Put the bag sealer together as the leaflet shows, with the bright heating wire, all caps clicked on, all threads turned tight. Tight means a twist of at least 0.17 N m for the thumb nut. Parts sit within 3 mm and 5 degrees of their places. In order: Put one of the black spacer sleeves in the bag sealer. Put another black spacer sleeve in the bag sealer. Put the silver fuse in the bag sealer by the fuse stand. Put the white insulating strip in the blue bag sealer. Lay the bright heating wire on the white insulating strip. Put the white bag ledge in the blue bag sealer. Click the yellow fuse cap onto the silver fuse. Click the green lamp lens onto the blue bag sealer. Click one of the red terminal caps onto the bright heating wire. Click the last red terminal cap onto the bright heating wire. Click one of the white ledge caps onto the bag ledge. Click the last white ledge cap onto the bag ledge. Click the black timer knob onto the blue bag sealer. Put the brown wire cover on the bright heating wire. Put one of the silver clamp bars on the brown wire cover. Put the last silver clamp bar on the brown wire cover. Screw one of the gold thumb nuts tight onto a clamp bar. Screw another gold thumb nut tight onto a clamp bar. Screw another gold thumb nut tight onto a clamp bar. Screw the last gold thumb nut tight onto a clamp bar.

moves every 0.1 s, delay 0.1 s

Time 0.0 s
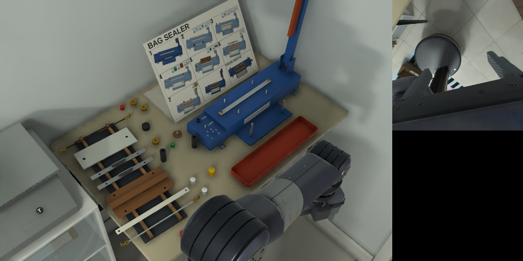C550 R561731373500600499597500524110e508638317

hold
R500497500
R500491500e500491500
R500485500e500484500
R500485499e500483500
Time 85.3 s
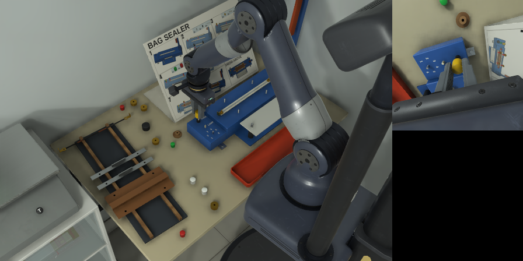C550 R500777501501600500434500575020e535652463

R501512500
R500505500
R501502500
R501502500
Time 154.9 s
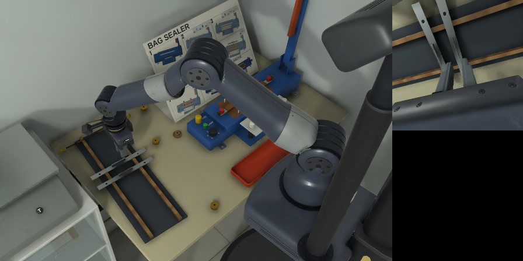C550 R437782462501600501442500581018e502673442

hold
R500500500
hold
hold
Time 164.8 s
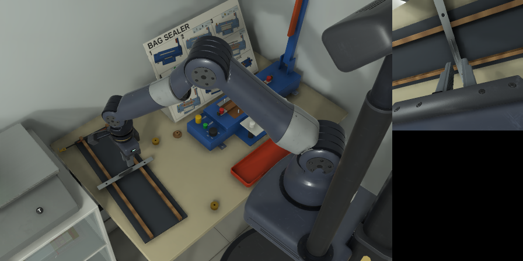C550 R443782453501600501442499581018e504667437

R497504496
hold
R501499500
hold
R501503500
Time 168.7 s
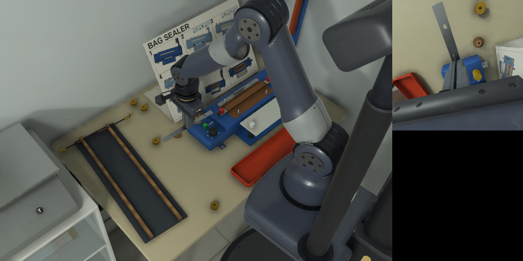C550 R496770486500600500438501578002e537645453

R545495529
R545495528501499499500
R546495529501498499500
R545495528
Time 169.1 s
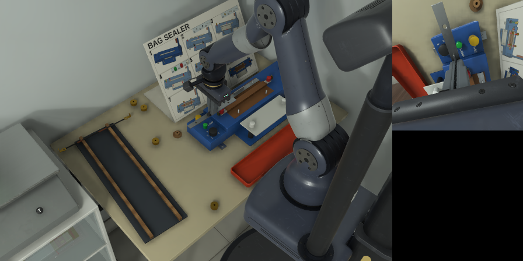C550 R517768499501600500436500577002e548642457

R544495528500499500500
R545496529500499500500
R545498529
R543504527501499499500
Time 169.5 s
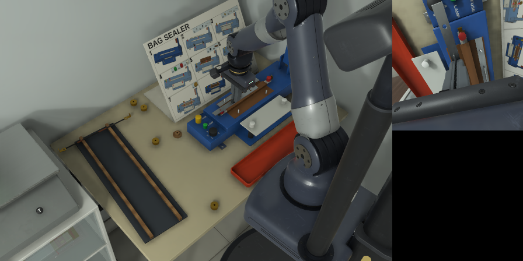C550 R536767511500600499435501576002e558642463

R539511525
R525517517
R511520507500500500500
R503513501
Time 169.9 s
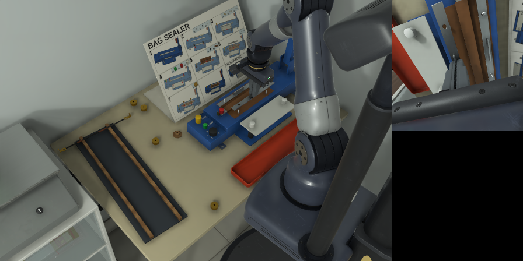C550 R548774518501600500434501575002e561646471

hold
hold
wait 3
R499500500
R499500499
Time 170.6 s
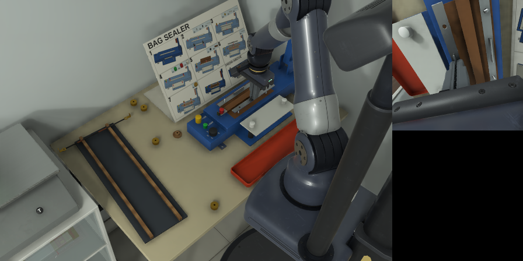C550 R548775518501600500434500575002e561647472

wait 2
R500499500
hold
R500501500
R500505500
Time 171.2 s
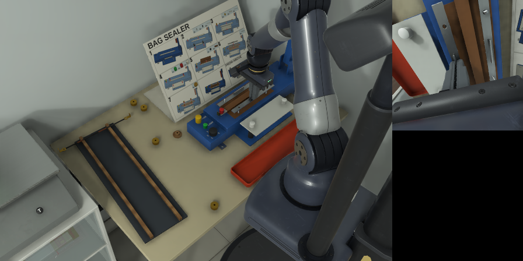C550 R548775518501600500434501575002e561647472

R500507500
R500506500
R501506499
R501508499
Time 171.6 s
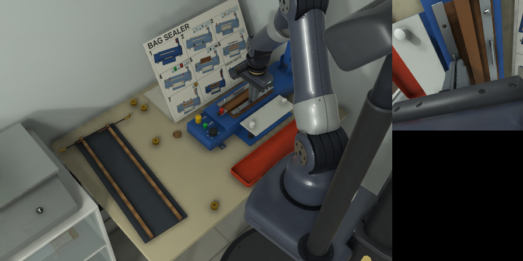C550 R548778519501600500434501575002e560648474

R501507500
R500503500
hold
hold
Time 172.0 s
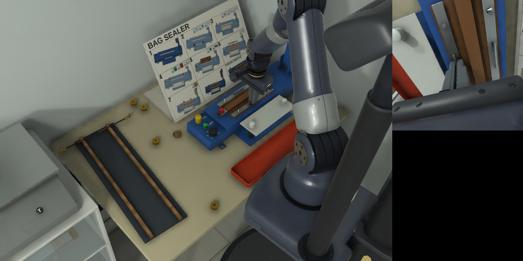C550 R548780519501600500434500575002e560650475

R501500499500499499500
hold
R500499499500500500500
R500499499500500500511
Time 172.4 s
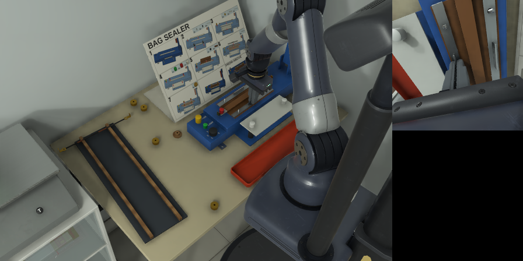C550 R548780518501600500433501575002e560650475

hold
hold
hold
R500493500
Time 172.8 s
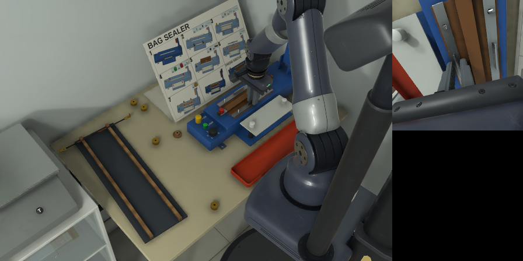C550 R548780518501600500433501575013e560650475

R499480499
R491471494500499500500
R478469486500497500500
R466479479500495500500
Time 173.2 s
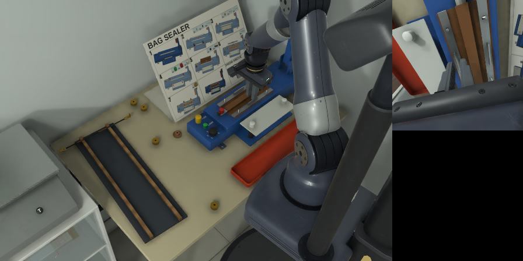C550 R543770516502600500432501573013e559644467

R459493474500492501500
R457504473500491501527
R456508473500490500500
R455509474500490500500
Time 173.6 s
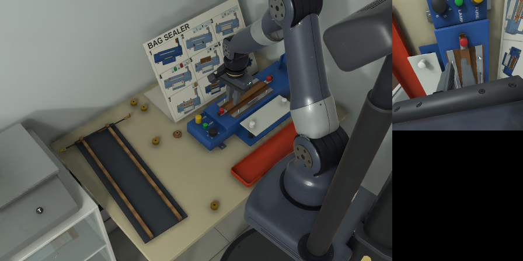C550 R524769504502600501423501564025e550643461

R454509476500490501500
R453510478499490501500
R452510481499490501500
R451509483500490501500
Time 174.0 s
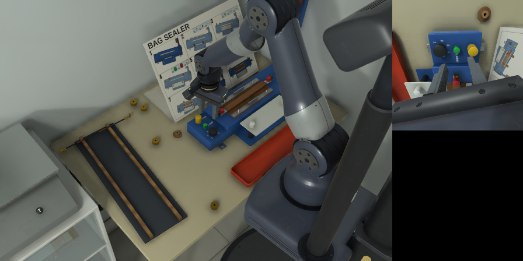C550 R503774495501600500414501551040e538647459

R450509485500490500500
R450509488500491500500
R449510489499491501500
R451512489499492501500
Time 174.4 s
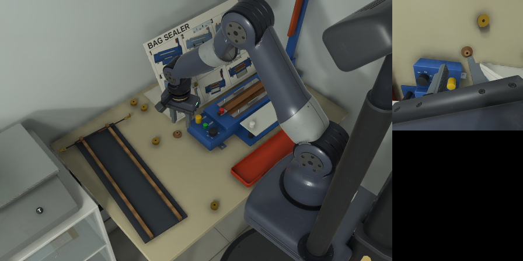C550 R480778490501600500408501538040e524655457

R454515490500494501500
R463518492500496501500
R479520495
R491516498
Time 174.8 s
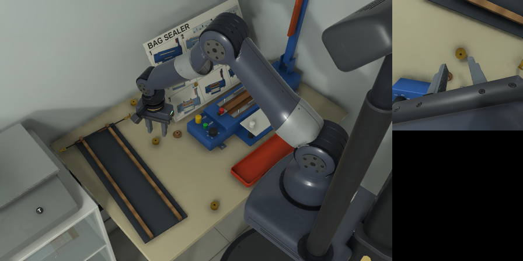C550 R464786486501600500405501532040e513666457

hold
R501500500
hold
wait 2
R502499500
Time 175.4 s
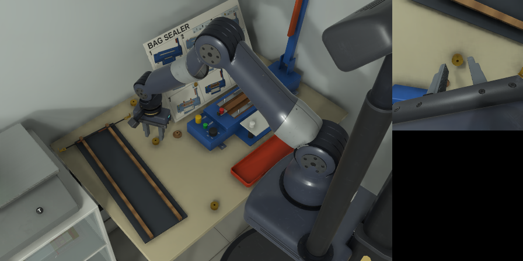C550 R464788486501600500405501532040e513667457

hold
R502499500
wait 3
R501506500
R501513500500499500500
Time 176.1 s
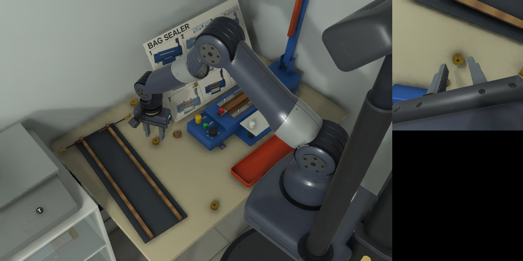C550 R464789486501600500405501532040e512667457

R501513500
R501510500
R501507500
R501503500
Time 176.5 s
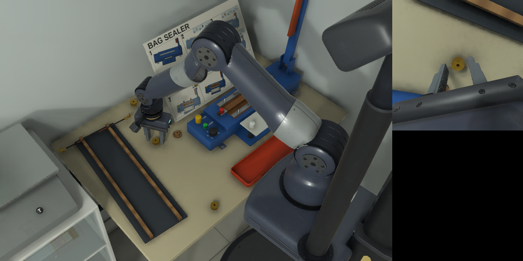C550 R464794486501600500405501532040e510671458

R501501500
R501500500500500500460
hold
hold
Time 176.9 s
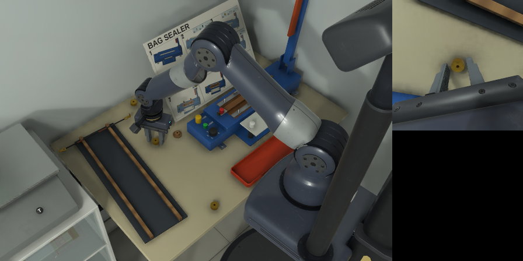C550 R464795486501600500405501532026e510671458

hold
hold
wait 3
R503487500
R508474501
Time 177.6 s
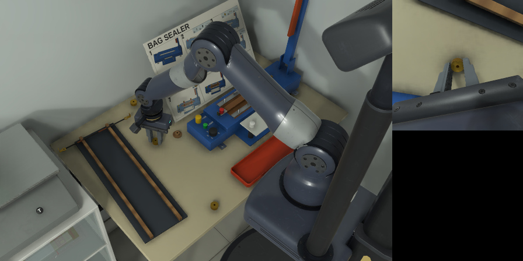C550 R464794486501600500405501532023e511670458

R521468503500498500500
R534469505500495500500
R543475506500492500500
R548482507500489500500
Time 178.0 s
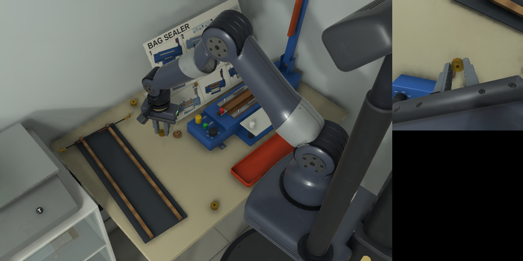C550 R474781488500600500404500527023e522657457

R550485508500488500500
R551486508500489500500
R550487508500489499500
R550487509500488499500
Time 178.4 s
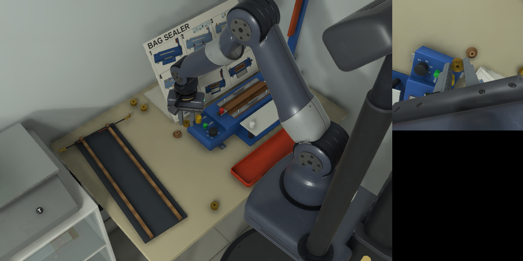C550 R496775491500600500400500510023e536648457

R549487511500488499500
R548487514500489500500
R547487519500489500500
R544489522501489499500
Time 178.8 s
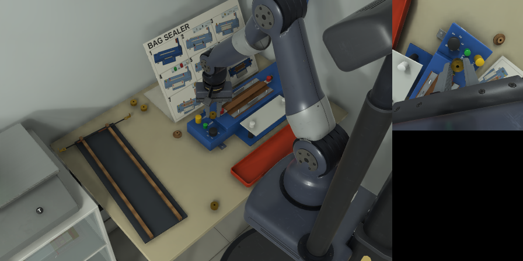C550 R517770496500600500400500492023e549642457

R541496525501490499500
R535505524500493500500
R523514517
R509518507
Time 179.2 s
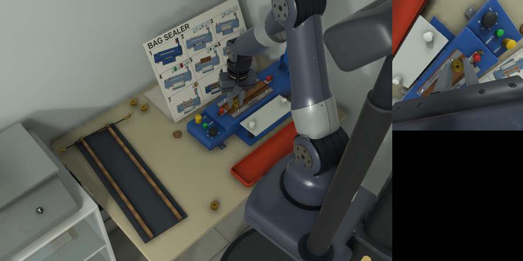C550 R534770506500600500402500480023e555643463

R502513502
hold
hold
hold
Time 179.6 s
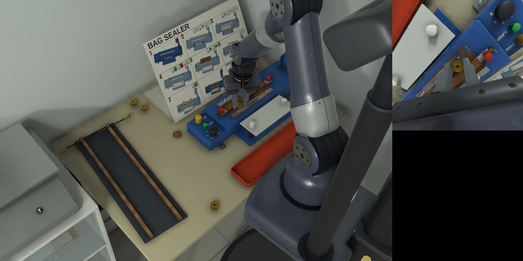C550 R535774507500600500402500480023e555644465

hold
hold
R499500499
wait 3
R501502500
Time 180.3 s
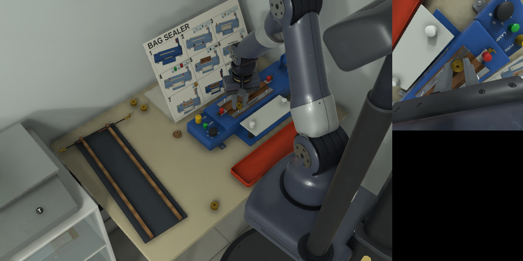C550 R535774507500600500402500480023e554644465

R501505500
R500506500
R500506500
R500506500
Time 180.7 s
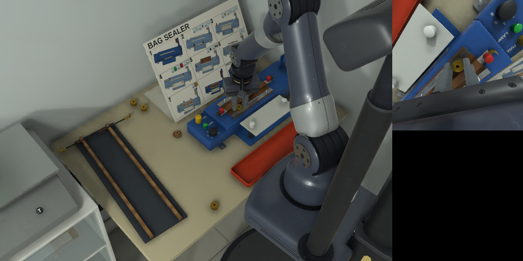C550 R535777507501600500402500480023e553646467

R501506500500503500500
R501503499500524500500
R500502499500547500500
R500502499500557500500
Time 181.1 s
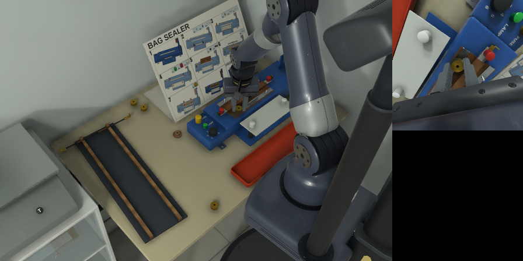C550 R535778507501600500401501515023e553646468

R500502499500559500500
R500502499500560500500
R500502499500560500500
R500502499500559500500
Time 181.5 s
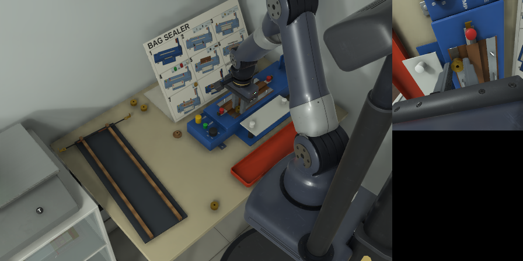C550 R535778507501600500449501586023e553647468

R500502499500560500500
R500501499500560500500
R500501499500560500500
R500501499501559500500
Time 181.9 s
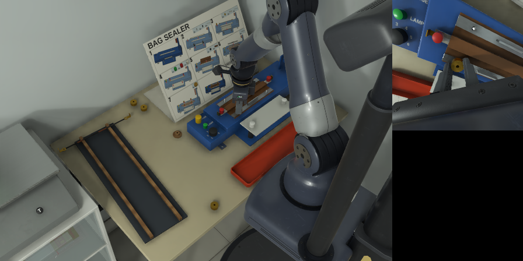C550 R535778507501600500535500594023e553647468

R500501499501560500500
R500501499500560500500
R500501500500559500500
R500501500500559500500
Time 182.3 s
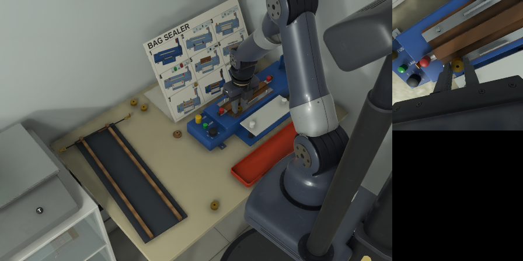C550 R535778507501600500595499532023e553647468

R500501500500560500500
R500501500500560500500
R500501500501559500500
R500501500501560500500
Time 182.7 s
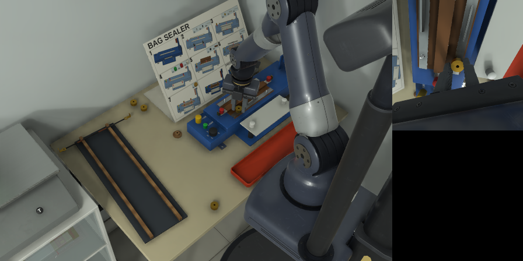C550 R535778507501600500584499446023e553647468

R500501499500559500500
R500501499500560501500
R500501499501560501500
R500501499501560500500
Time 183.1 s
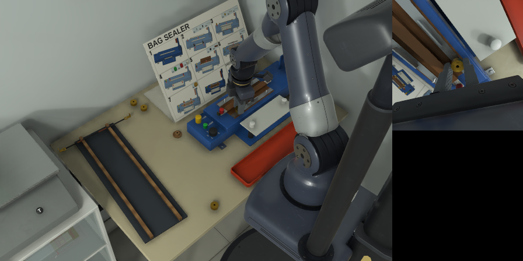C550 R535778507501600500511500401023e553647468

R500501499500560500500
R500501499500560500500
R500501499500556500500
R500501499500534500500
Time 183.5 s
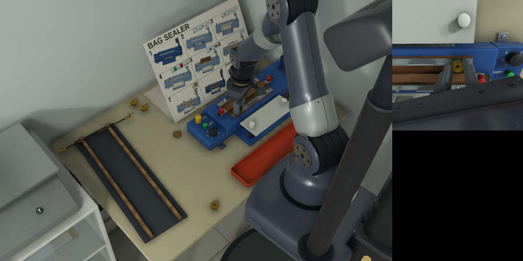C550 R535778507501600500431500427023e553647468

R500501499500513500500
hold
hold
R500501499500500500510
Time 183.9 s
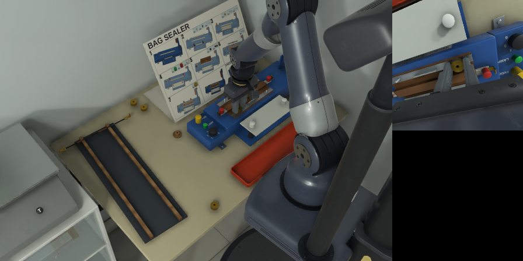C550 R535778507501600500424501435023e553647468

R500501499500500500508
hold
hold
R501499500500496500500
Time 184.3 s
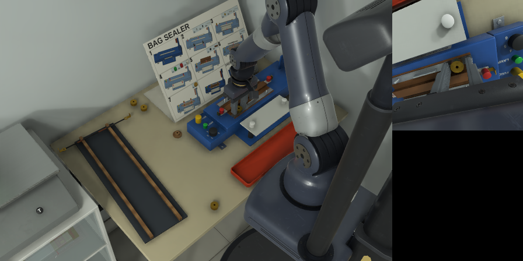C550 R535779507501600500424501435031e553647469

R501499500500476500500
R501498500500455500500
R500498500500446500500
R500499499500443500500
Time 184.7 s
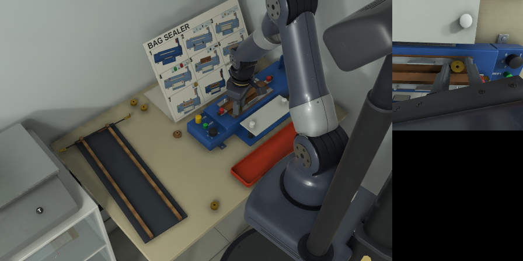C550 R535778507501600500470500405031e553647468

R500500499500443500500
R501500500500443500500
R501500500500443500500
R501500500500443500500
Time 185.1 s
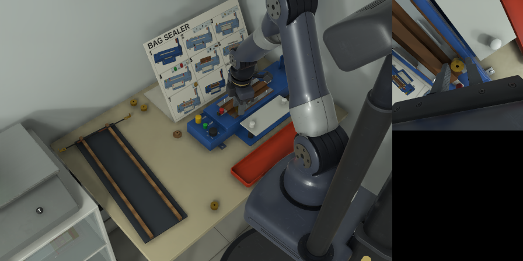C550 R535778507501600500553500415031e553646468

R500499500499444500500
R500499500499444500500
R501500499500444500500
R501500499500443500500
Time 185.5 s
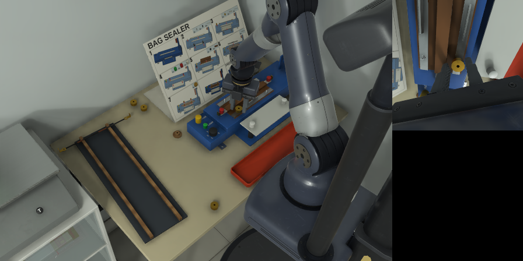C550 R535778507501600500599499483031e553647468

R500499500500442500500
R500500500500443500500
R501500500500444500500
R501500499500443500500
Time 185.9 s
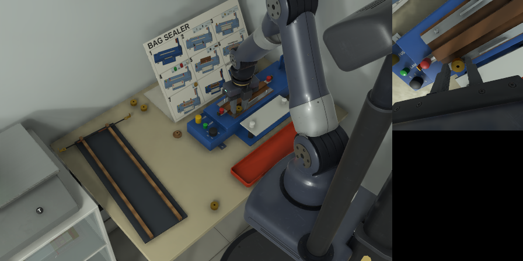C550 R535778507501600500577499564031e553647468

R500499500500443500500
R500499500500443500500
R500500500500443500500
R501500499500444500500
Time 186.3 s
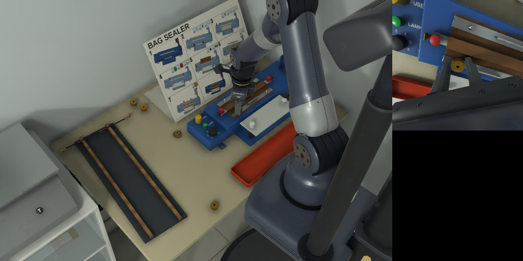C550 R535778507500600500502500600031e553647468

R501500499500443500500
R501499500500447500486
R500499500500466500500
hold
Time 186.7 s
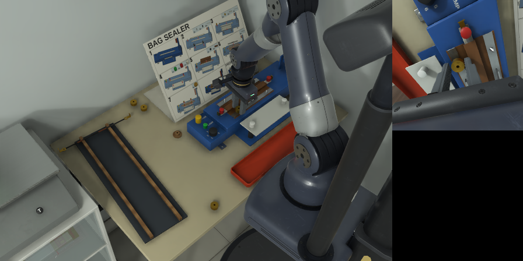C550 R535778507500600500436500577024e553647468

hold
R500500499500504500500
R500500499500524500500
R500500499500545500500
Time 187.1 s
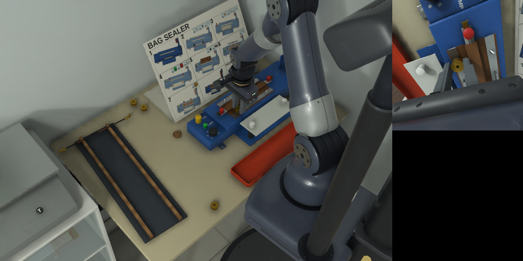C550 R535778507501600500447500585024e553646468

R500500499500556500500
R500500499500558500500
R500500499500557500500
R500500499500557500500
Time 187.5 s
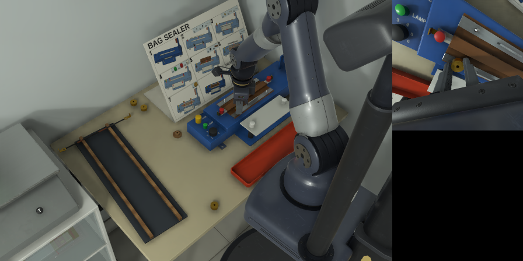C550 R535778507501600500527500596024e553647468

R500500499500558500500
R500500499500557500500
R500500499500557500500
R500500499500557500500
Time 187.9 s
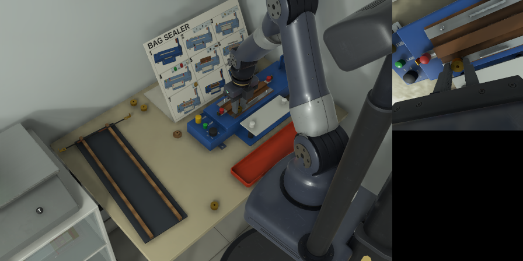C550 R535778507501600500591499542024e553647468

R500500499500558500500
R500500499500558500500
R500499499500557500500
R500499499500558500500
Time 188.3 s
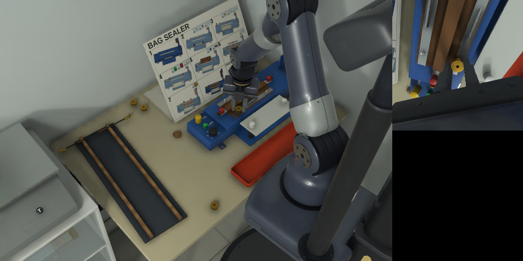C550 R535778507501600500591499459024e553647468

R500499499500558500500
R500499499500557500500
R500499499500558500500
R500499499500558500500
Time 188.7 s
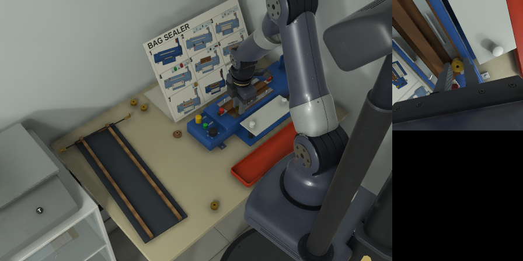C550 R535778507501600500529500404024e553647468

R500499499500558500500
R500499499500558500500
R500499499500557500500
R500499499501554500500
